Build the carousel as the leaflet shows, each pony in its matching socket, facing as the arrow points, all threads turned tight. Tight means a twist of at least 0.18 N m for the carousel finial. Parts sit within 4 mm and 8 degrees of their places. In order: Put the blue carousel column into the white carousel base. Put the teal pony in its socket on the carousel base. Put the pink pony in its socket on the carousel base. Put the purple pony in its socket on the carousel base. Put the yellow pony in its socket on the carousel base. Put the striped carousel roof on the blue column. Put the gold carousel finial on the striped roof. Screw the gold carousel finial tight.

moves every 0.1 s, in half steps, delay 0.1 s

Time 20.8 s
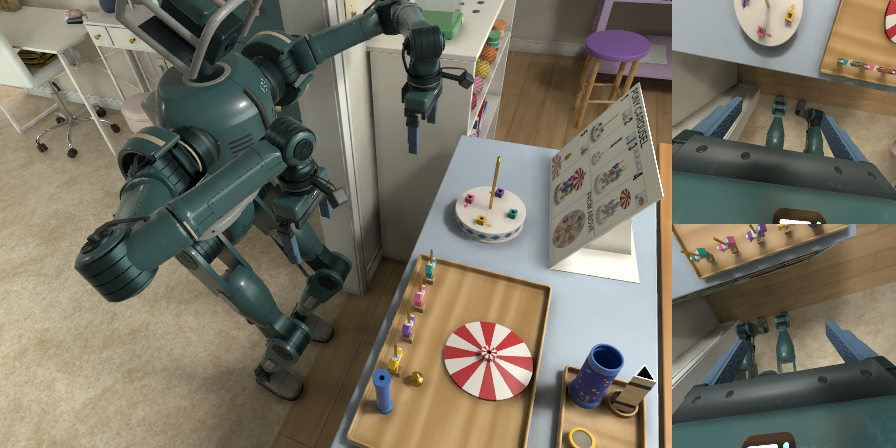C545 R470661392500600499455499411110e411619349 L531664467501600499455500411110e522624540

hold
R500494500 L500494500
R500480500e500482500 L500480500e500482500
R500464500e500464500 L500464500e500464500
R500454500e500454500 L500454500e500454500
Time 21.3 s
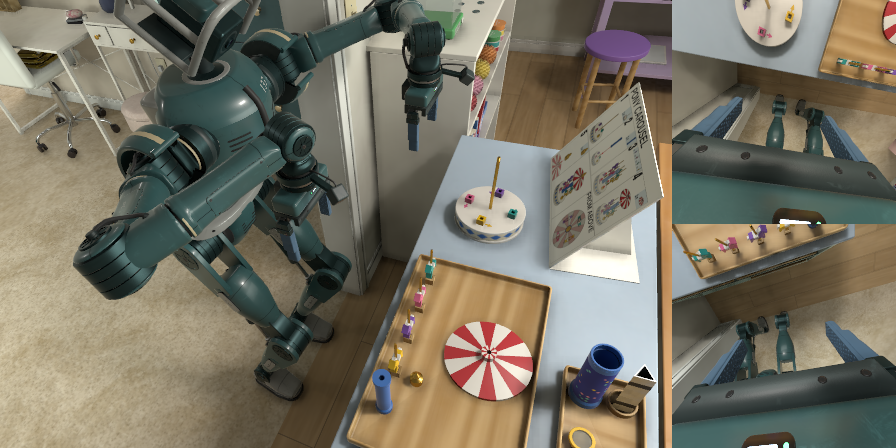C545 R470656392500600499455499411110e411615349 L531659467501600499455500411110e522620540

R500450500e500454500 L500450500e500454500
R500452500e500456500 L500452500e500454500
R500464500e500458500 L500464500e500458500
R500480500e498472499 L500480500e502472501
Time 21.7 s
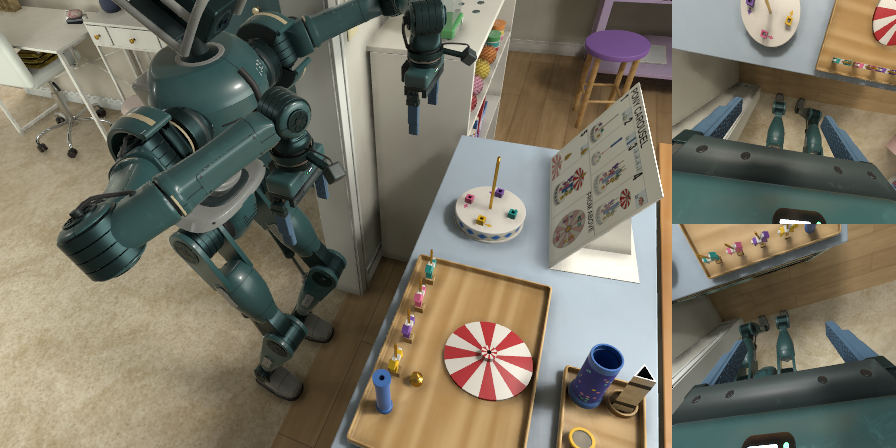C545 R470646392500600499455499411110e411605349 L531649467501600499455500411110e522610540

R500494500
hold
hold
hold
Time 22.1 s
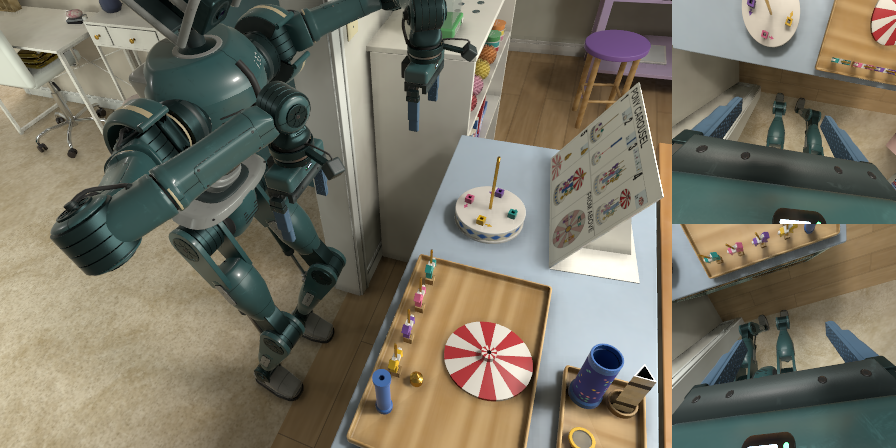C545 R470646392500600499455499411110e411604349 L531649467501600499455500411110e522609540

hold
B501499496
B505497485
B511493471
B516490457
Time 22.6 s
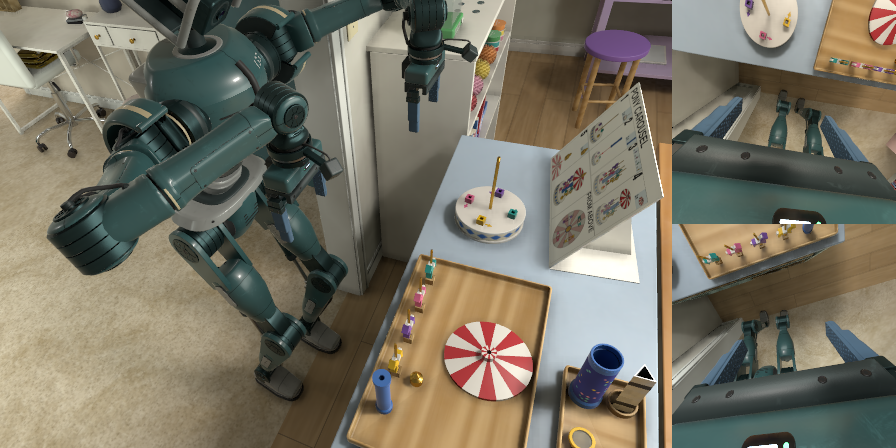C545 R468645390500600499452499412110e407604347 L531648463501600499452499412110e526609533

B519487446
B522485436
B524483430
B525482427
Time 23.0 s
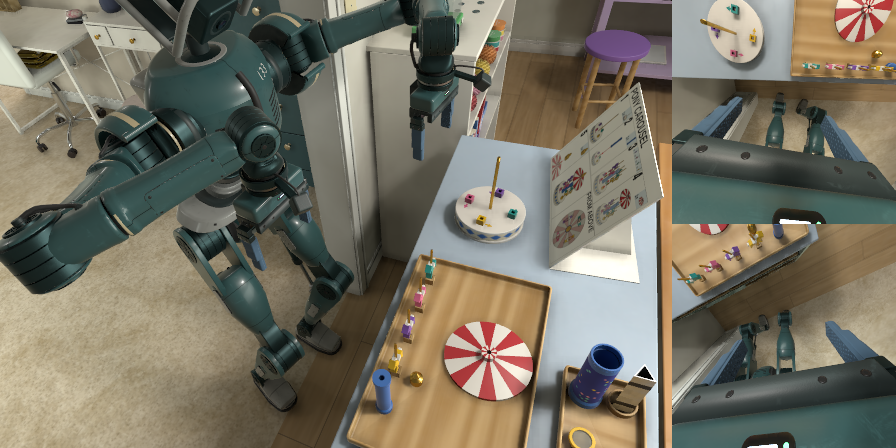C545 R455646369500600499436499423110e388604340 L531648428500600499436500423110e539609501

B526482427
B525483429
B522485436
L499500502 B519487445
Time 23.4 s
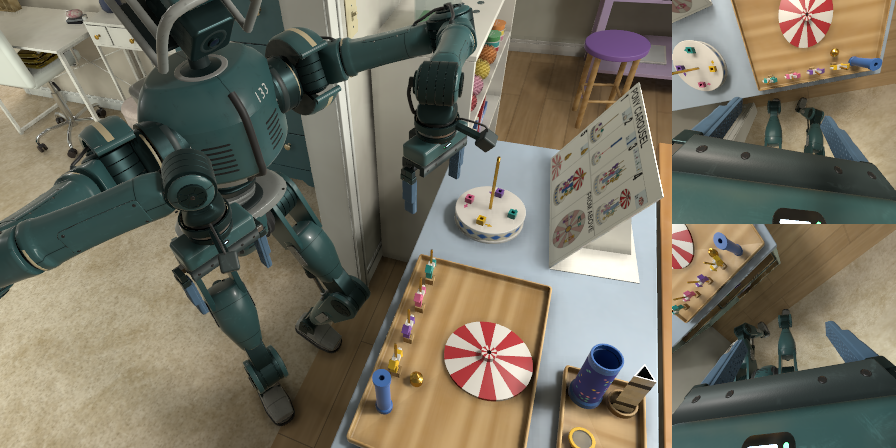C545 R436646350500600499421499439110e364604336 L524649392500600499421500438110e547609462

B515490456
B511493468
B505496483
hold
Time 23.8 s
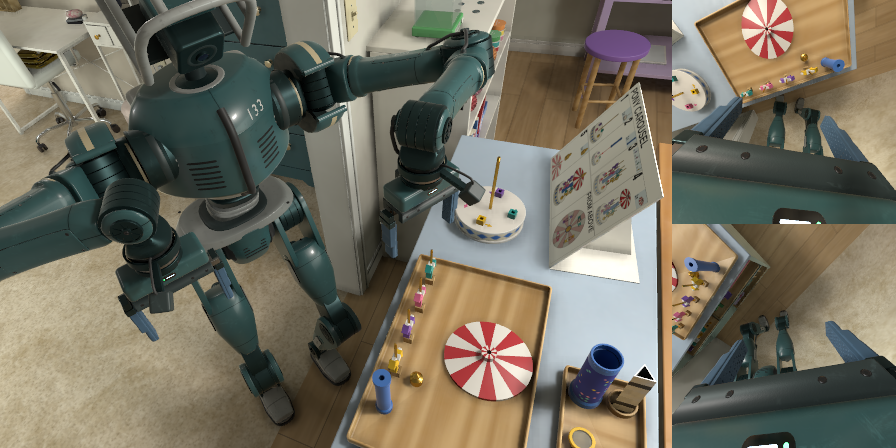C545 R426646343500600500415499447110e353604337 L517649376500600500415500447110e547609443

hold
hold
hold
hold
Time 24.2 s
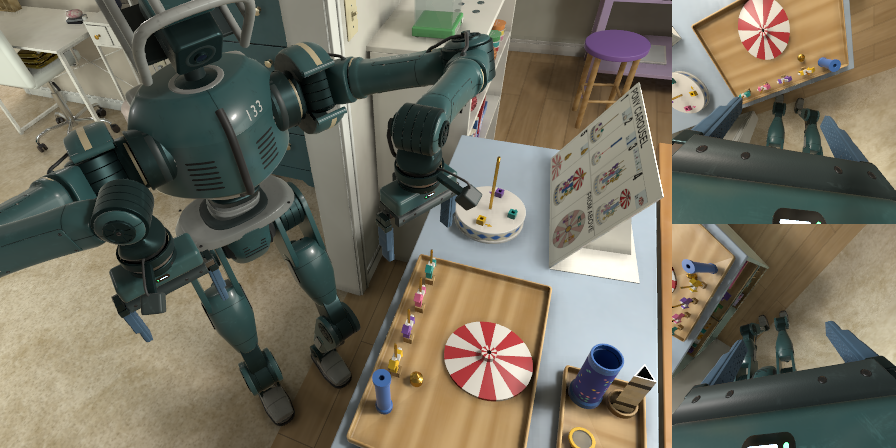C545 R426646344499600499415499447110e353604337 L517649377500600499415500447110e547609444

hold
hold
L491502486500502500500
L480508467500504500460
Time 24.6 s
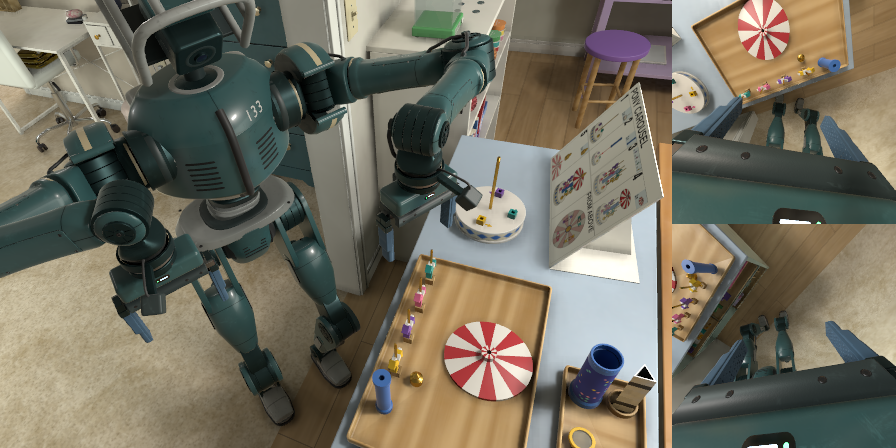C545 R426646343499600499415499447110e353604337 L516649375500600499415500447110e547609443

L469532448500506500460
L461554435500506500460
L459564428500508500460
L456566426500508500468
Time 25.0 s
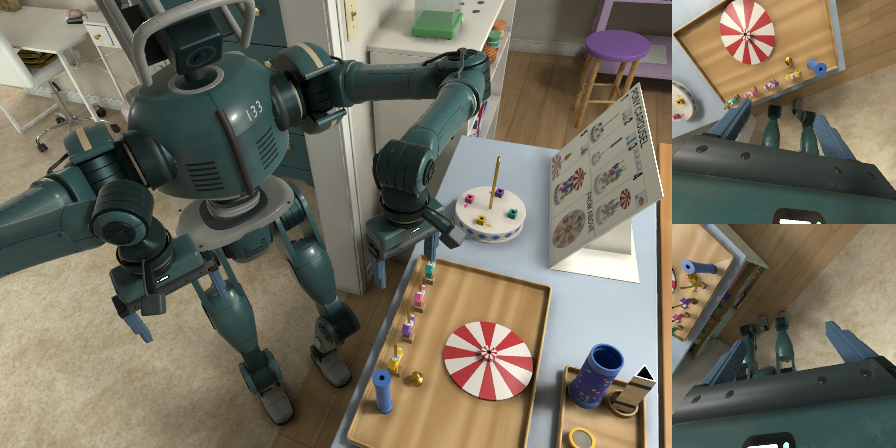C545 R426646343499600499415499447110e353604337 L507660360500600500412500452074e541612429

L455568428500508500500
L456568429500508500500
L461574435498508499500
L467582442498506499500
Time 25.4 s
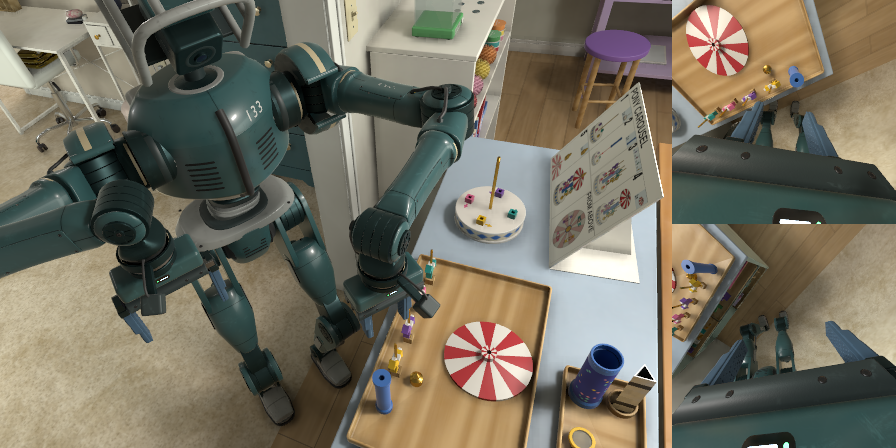C545 R426646343499600499415499447110e353604337 L498676346500600501410500457056e531620415

L474590455497504500500
L483594469
L492582484500502500500
L495560494500502500500
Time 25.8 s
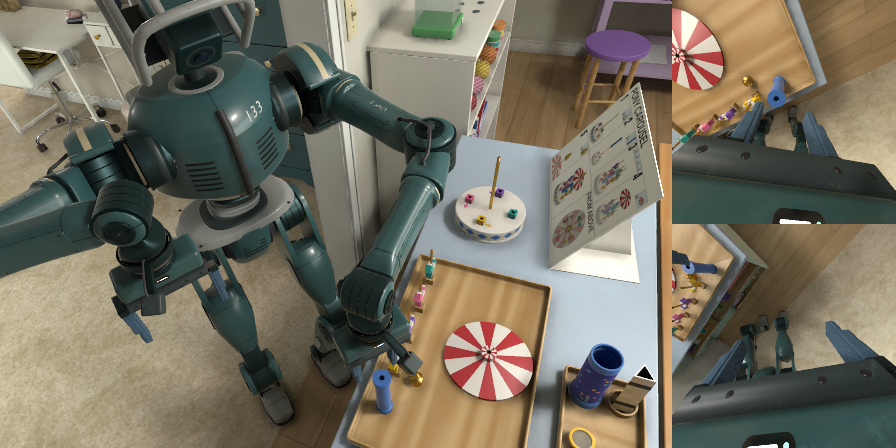C545 R426646343499600499415499447110e353604337 L495692340500600501409500459056e525630408

L498530499
L500510500
hold
L500500500
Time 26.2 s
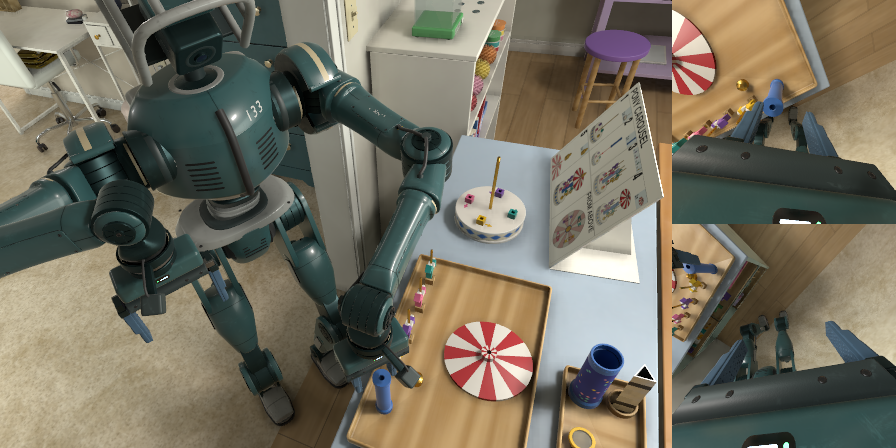C545 R426646343499600499415499447110e353604337 L495697340500600500409500459056e524632408

hold
hold
L509516512
L517536521498500499500
L515550519
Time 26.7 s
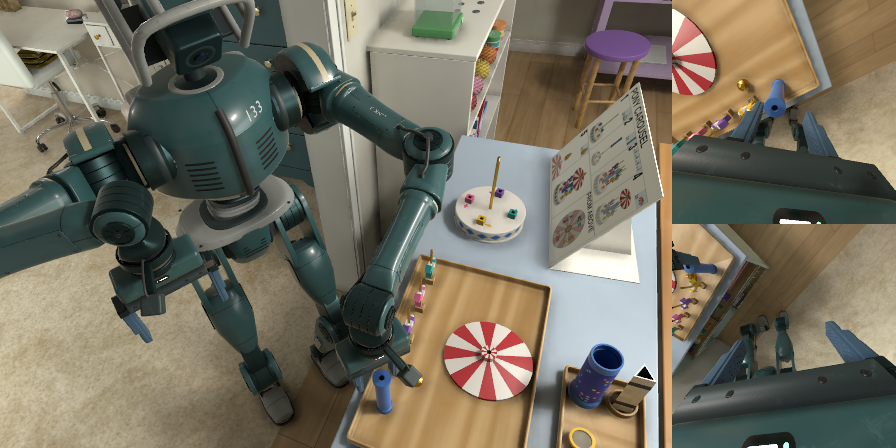C545 R426646343499600499415499447110e353604337 L497700342500600500409500459056e526633410

L509550512499500502500
L502542504
L502530501e497508498
L500516500
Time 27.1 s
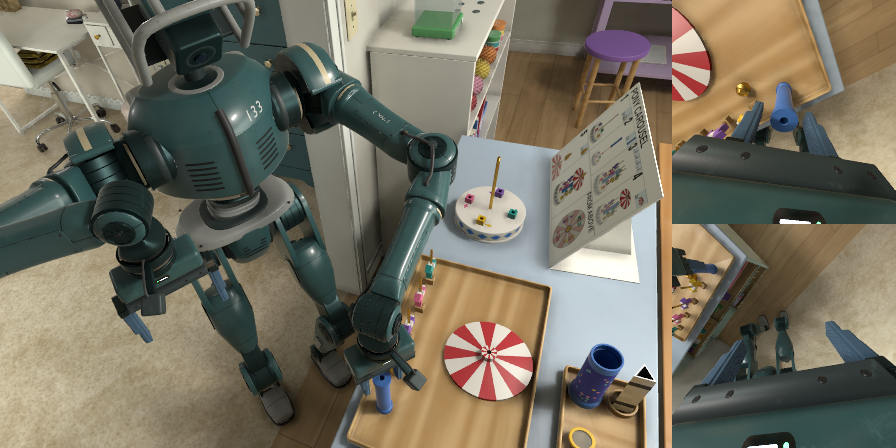C545 R426646343499600499415499447110e353604337 L498709343500600500409499459056e527637411

hold
L500500500
L500500500500500500460
L500500500500500500460
L500500500500500500460
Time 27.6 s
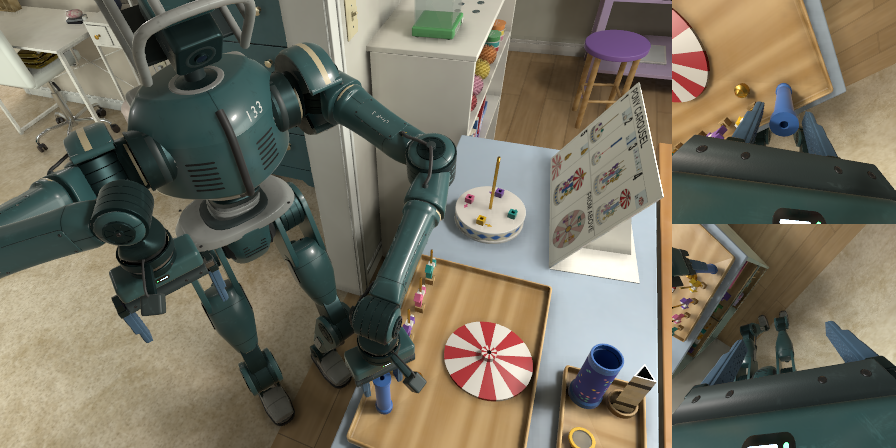C545 R426646343499600499415499447110e353604337 L498710343500600499409499459045e527637411

L500500500500500500460
L500500500500500500464
hold
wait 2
L500474500
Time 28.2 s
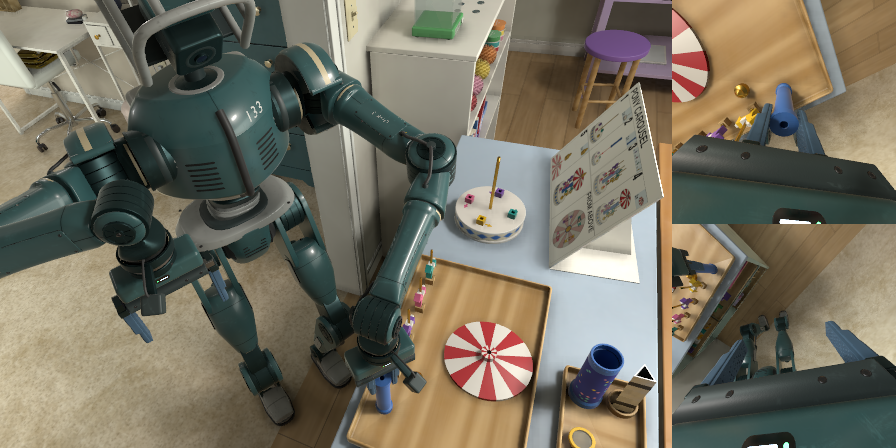C545 R426646343499600499415499447110e353604337 L498710343500600499409499459033e527637411

L500444500
L500414500
L502398501
L508394509501498498500
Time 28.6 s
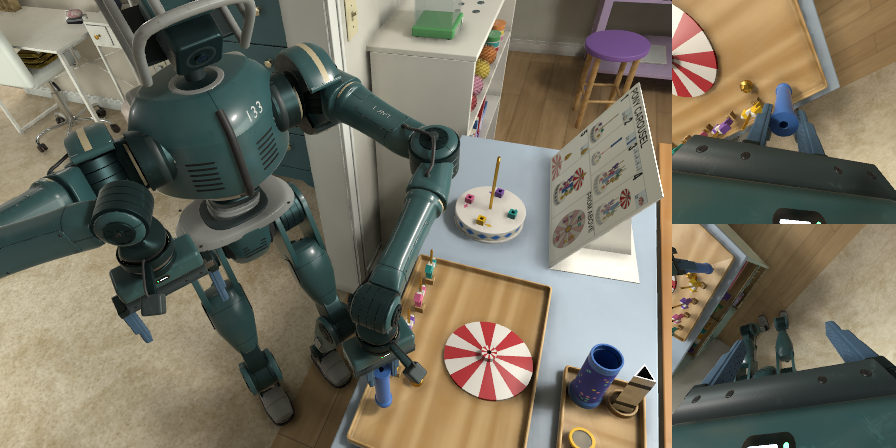C545 R426646343499600499415499447110e353604337 L498693343500600499409499459033e529629412

L516402525501494498500
L534426551502486501500
L550452573502480501500
L557470587502478501500
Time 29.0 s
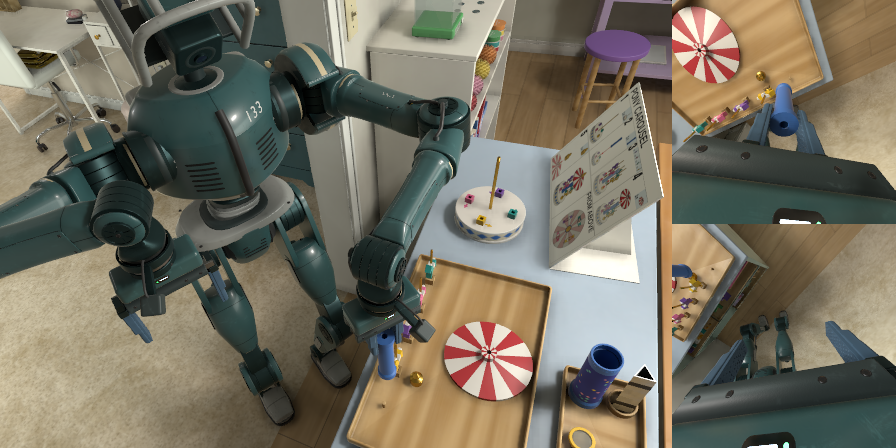C545 R426646343499600499415499447110e353604337 L503678351500600499412500452033e537620421

L558478589500476500500
L559480591502476501500
L561480592502476501500
L559480591502476501500e533490601
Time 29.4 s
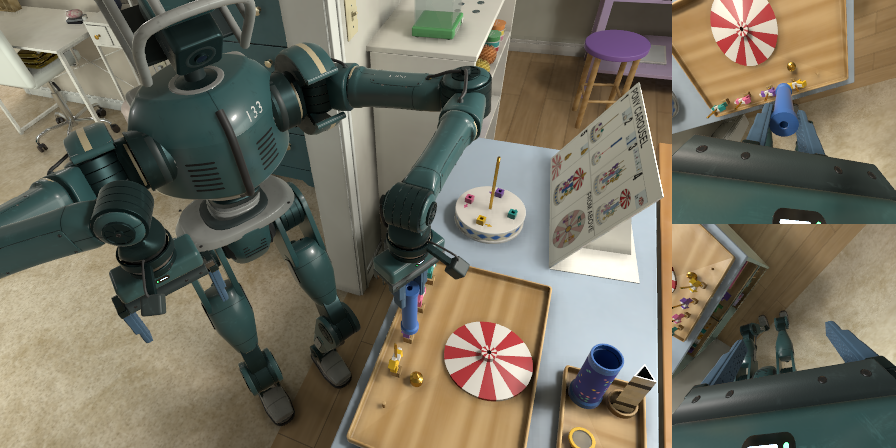C545 R426646343499600499415499447110e353604337 L516672370500600499422499438033e548619442

L561480592503476500500e525488599
L559480591503476500500
L559482591500476500500
L561480592500478500500
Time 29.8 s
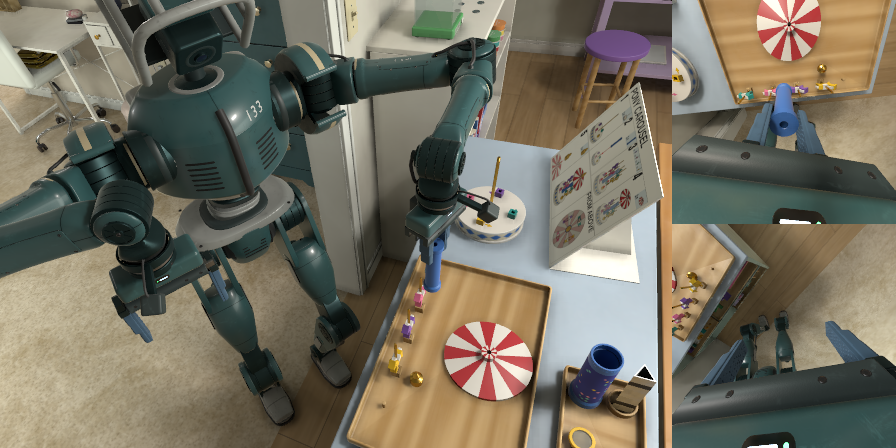C545 R426646343499600499415499447110e353604337 L530668393500600499436499423033e552618465

L559480591503478500500
L560480589503476500500
L560478589501476498500
L559478591500476500500
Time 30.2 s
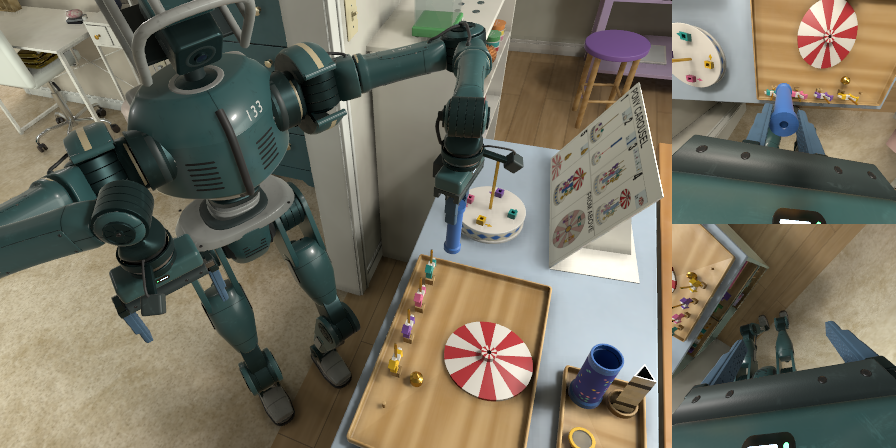C545 R426646343499600499415499447110e353604337 L542664410500600499448499414033e551621486

L559480591502476501500
L560480589503478500500
L560478589501478498500
L560478589501476498500
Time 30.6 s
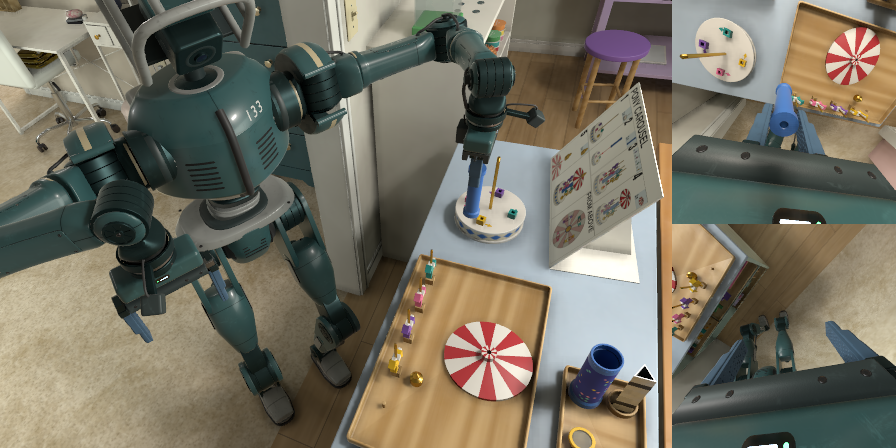C545 R426646343499600499415499447110e353604337 L555659429500600500464500407033e545624503

L559480591500476500500
L560480589500476500500
L560480589503476500500
L559478588503478500500e479516527
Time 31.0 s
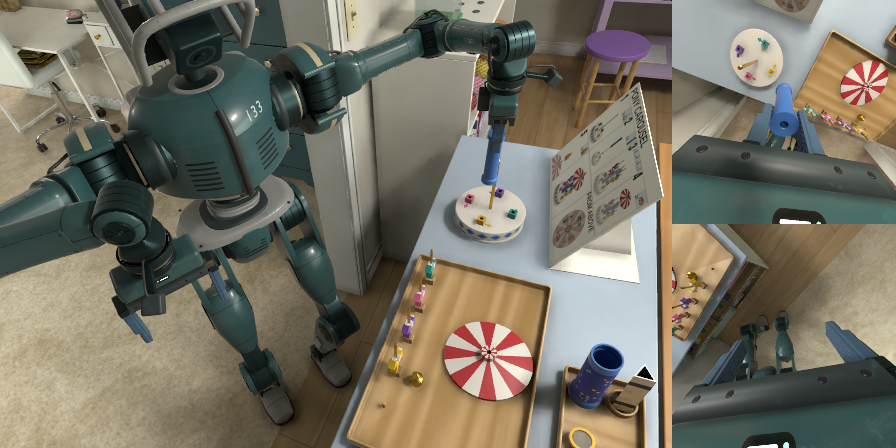C545 R426646343499600499415499447110e353604337 L568655449500600499481499402033e538627513

L554484584501480498500e480514523
L539504560501484498500e484504521
L521522531501490498500
L509520512
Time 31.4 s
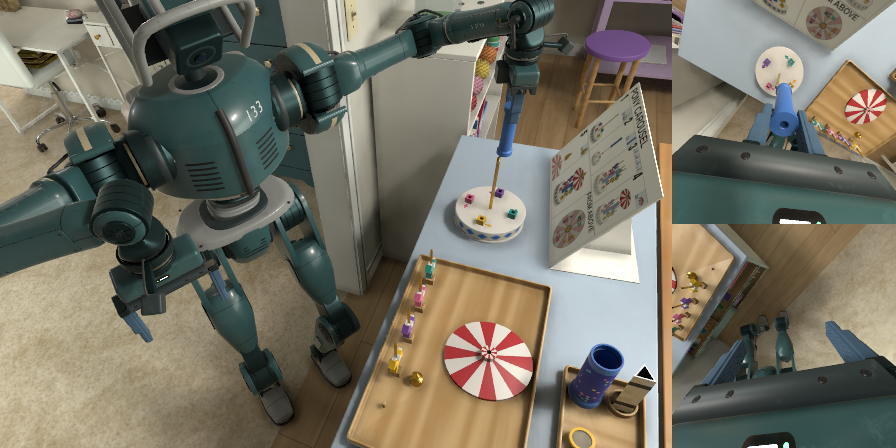C545 R426646343499600499415499447110e353604337 L578655465500600500495500400033e535629518

hold
hold
L500500500
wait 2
L493504502
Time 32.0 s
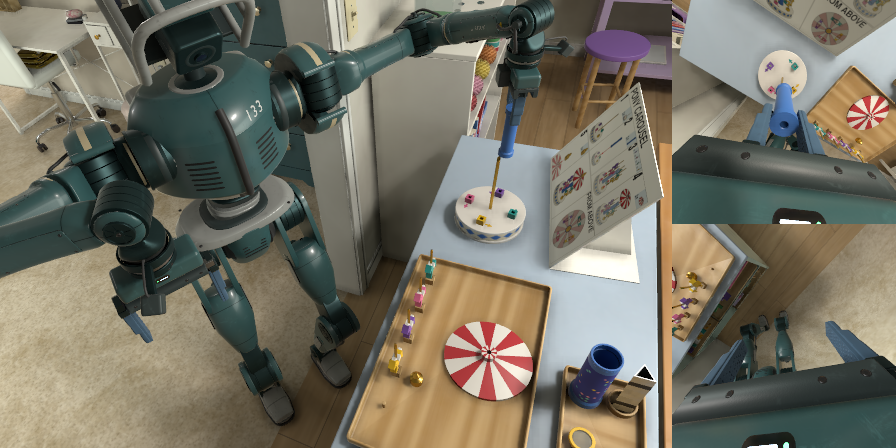C545 R426646343499600499415499447110e353604337 L578656465500600500495500400033e534629519

L488510506499500502500
L487512507497500500500
L488514506e487494517
L492514504
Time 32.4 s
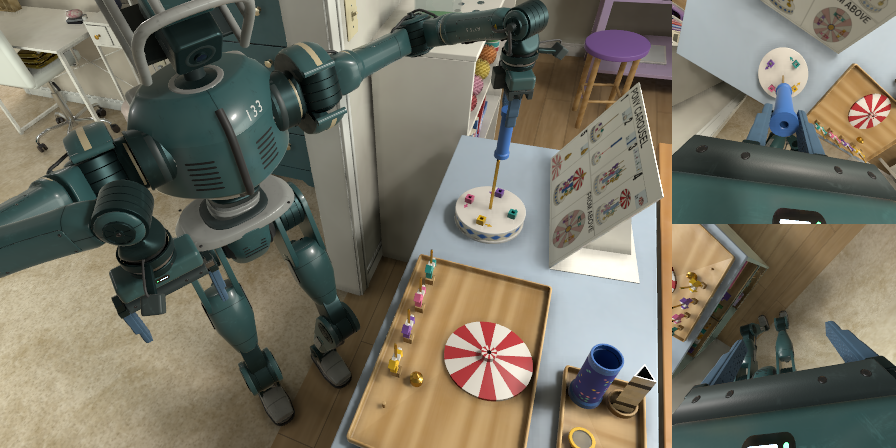C545 R426646343499600499415499447110e353604337 L576659467500600499495499400033e531629522

L497516500
L500528500
L500544500
L500562500
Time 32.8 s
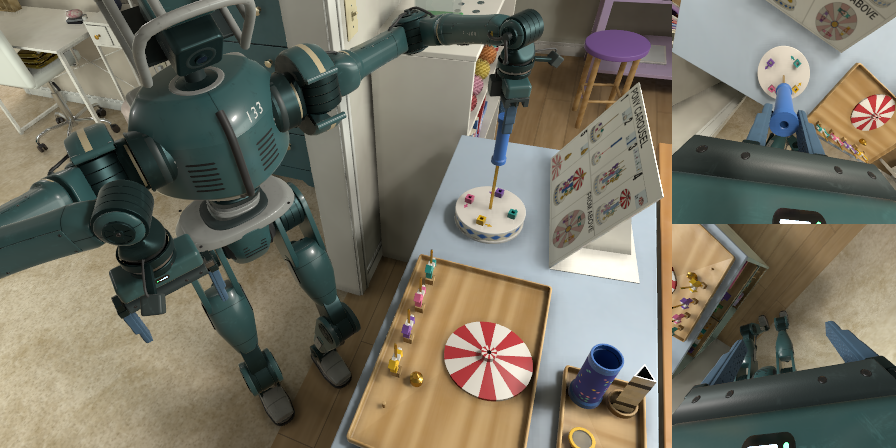C545 R426645343499600499415499447110e353604337 L575666466500600499495499400033e530629523

L500576500
L500582503e490504507
L499582502e495504504
L500582500e496504502
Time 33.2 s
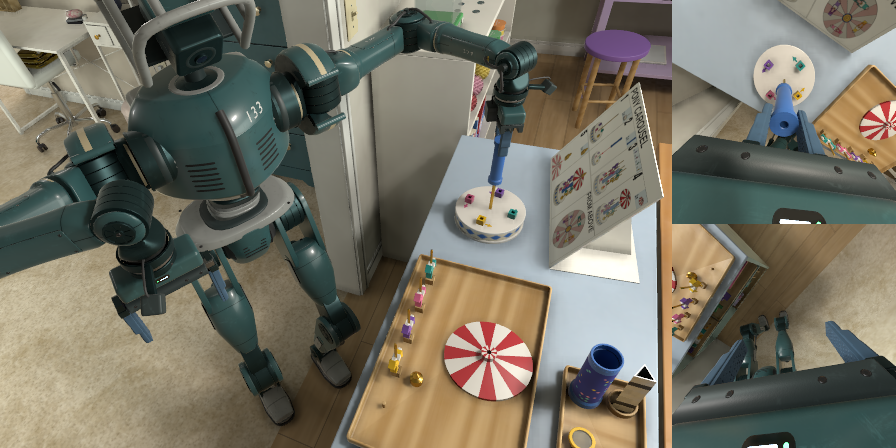C545 R426646343499600499415499447110e353604337 L575684466500600499495499400033e528629525

L499582502
L499574502
L499564502
L500544500
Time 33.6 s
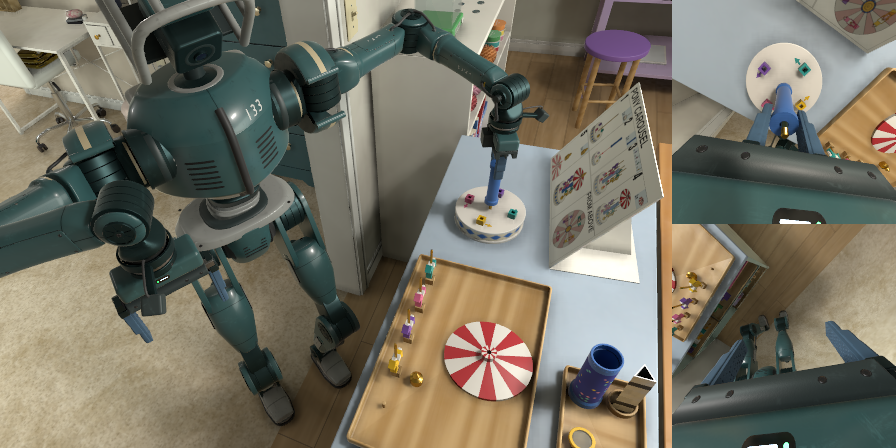C545 R426646343499600499415499447110e353604337 L575698466500600499495499400033e529629524

L499526502
hold
L499504502
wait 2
L499504502500500500519
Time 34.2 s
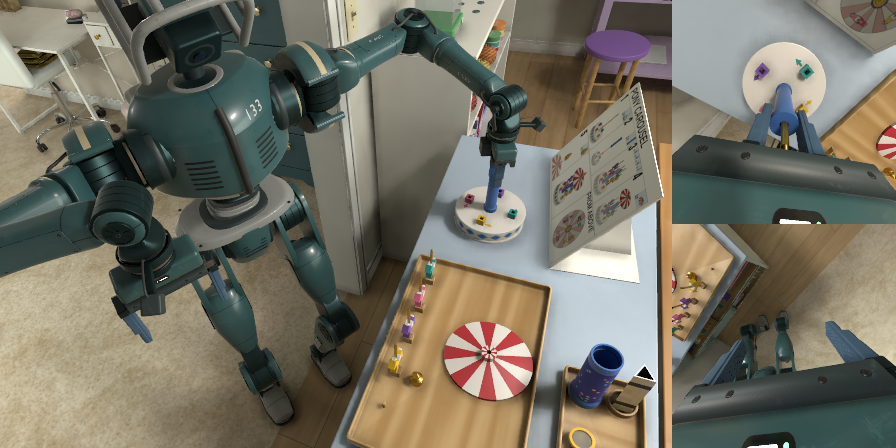C545 R426646343499600499415499447110e353603337 L576701466501600499496499400033e529628524

hold
hold
hold
hold
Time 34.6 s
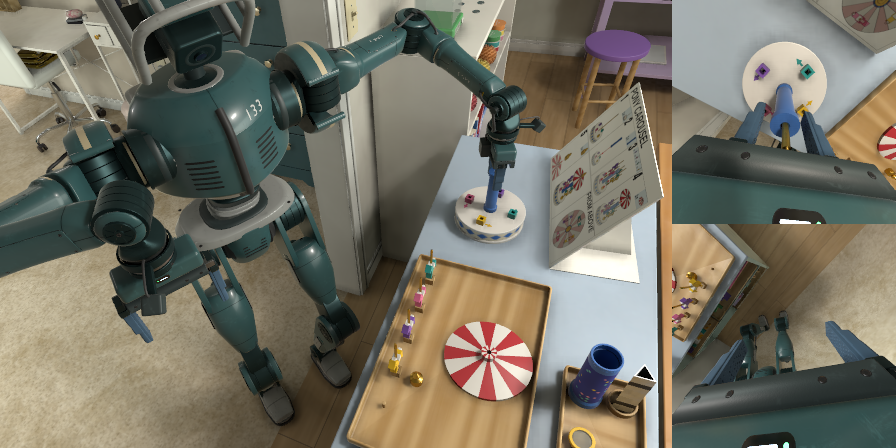C545 R426646343499600499415499447110e353604337 L575702467501600499496499400052e529628524

hold
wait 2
L501470498
L501438498e491508508
L496410495500502500500
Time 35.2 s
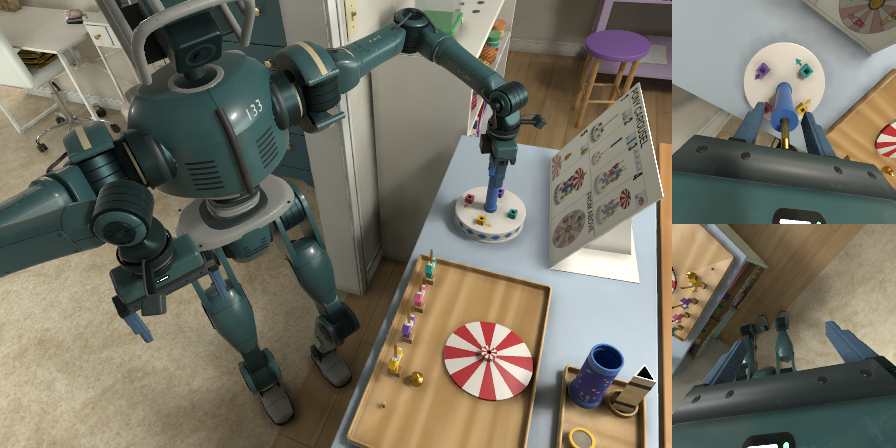C545 R426646343499600499415499447110e353604337 L576695466501600499496499400052e528629525

L487402485500504503474
L462436458500510503500
L438484430502516501500
L425516417500518500500
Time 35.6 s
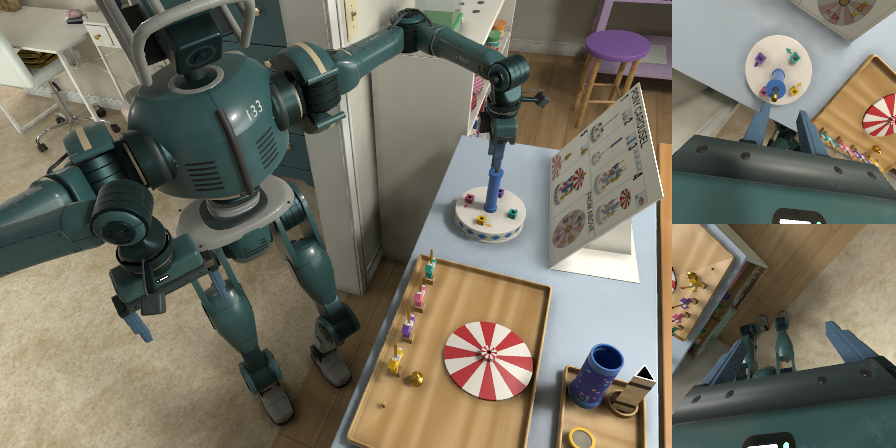C545 R426646343499600499415499447110e353604337 L566682456500600499487499401026e530628523

L423530416500518500500
L423534416500518503500
L423534416500520503500
L425534417499520502500
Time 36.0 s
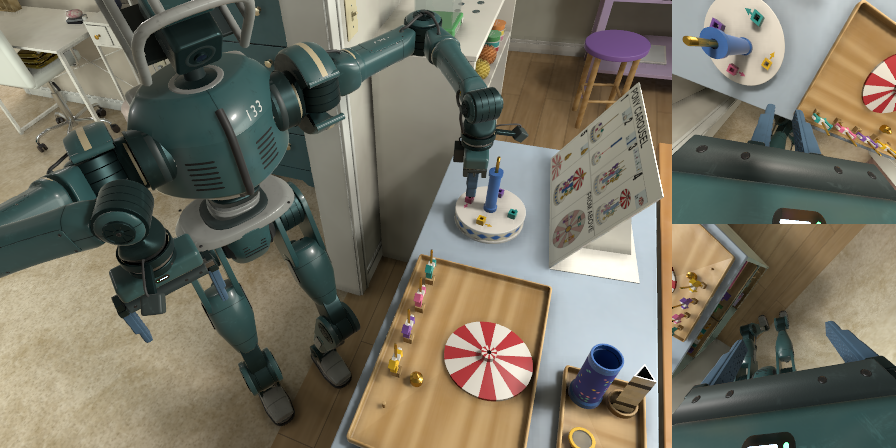C545 R426646343499600499415499447110e353604337 L551689440500600500475500403026e538627514

L422536418499518502500
L424534419500518500500
L428534423500518500500e543504407
L445536440499514502500e532502426
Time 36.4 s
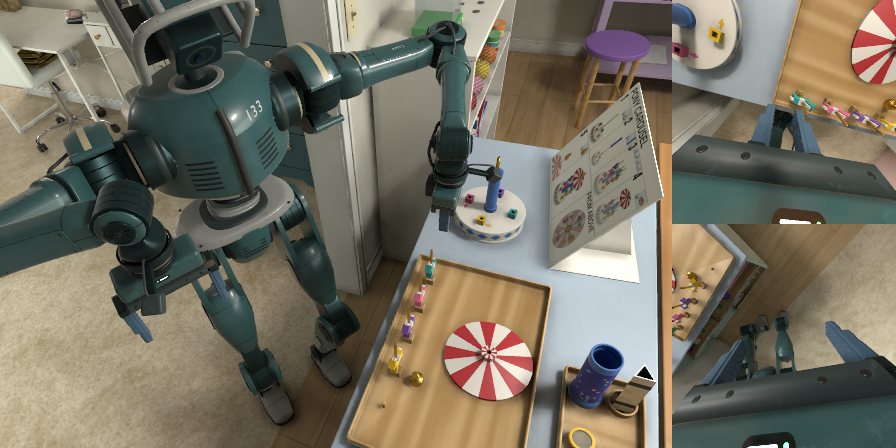C545 R426645343499600499415499447110e353604337 L533697421499600500460500408026e548628495

L465536463497508500500
L485522483
hold
L500500500
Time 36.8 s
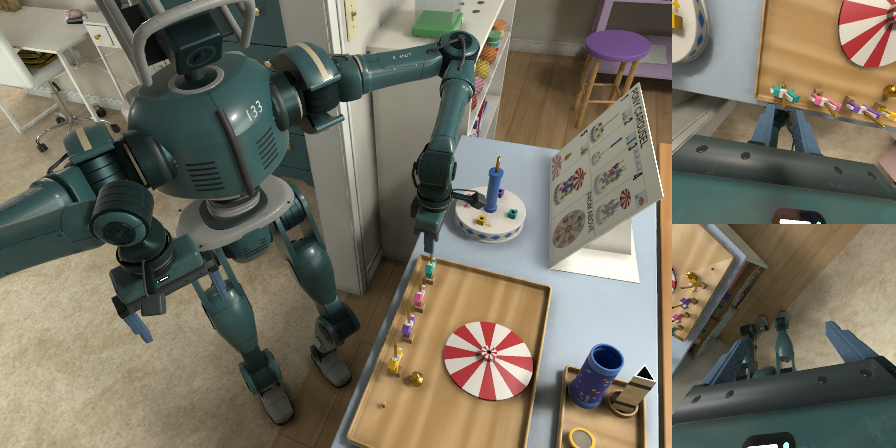C545 R426646343499600499415499447110e353604337 L530701418499600499458499409026e550629488

hold
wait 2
L503516500
L503534500
L502542501
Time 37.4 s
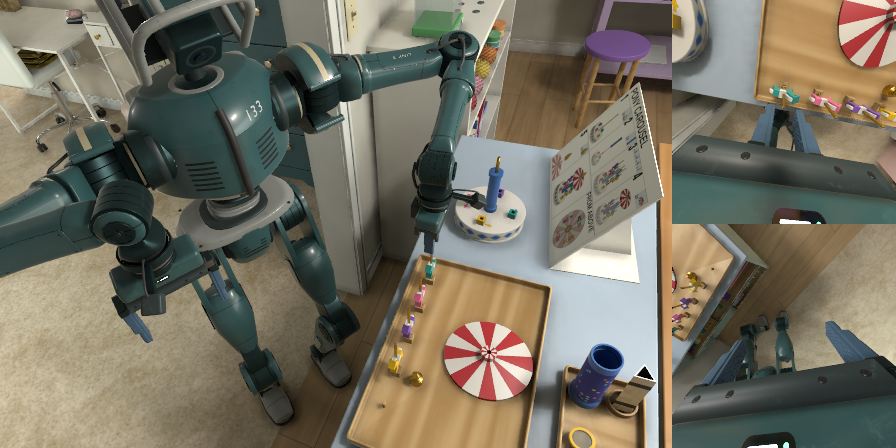C545 R426646343499600499415499447110e353604337 L531703418499600499458499409026e550630487

L502540501
L500532500
L500522500
L500510500
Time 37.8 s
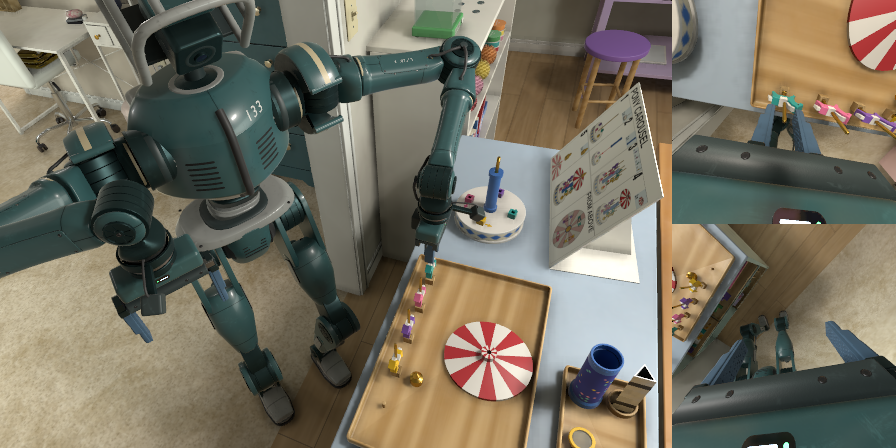C545 R426646343499600499415499447110e353604337 L531711418499600499458499409026e551631486

L500504500
hold
L500500500500502500474
hold
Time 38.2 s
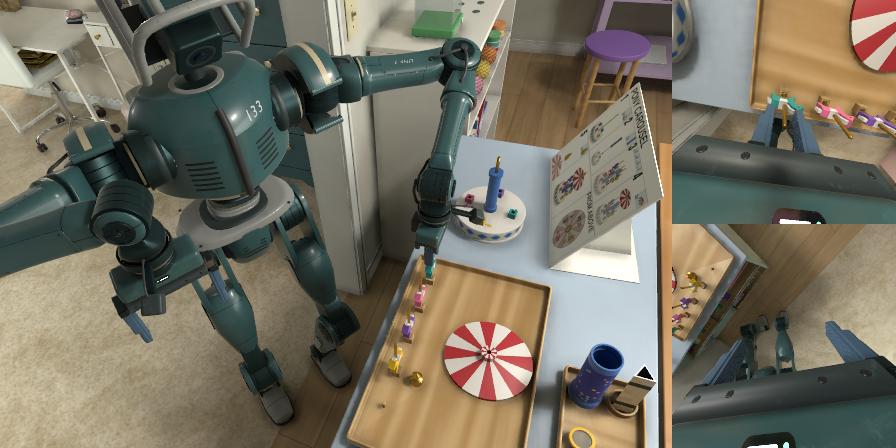C545 R426646343499600499415499447110e353604337 L531712418499600499458499409026e551632486

hold
hold
hold
hold
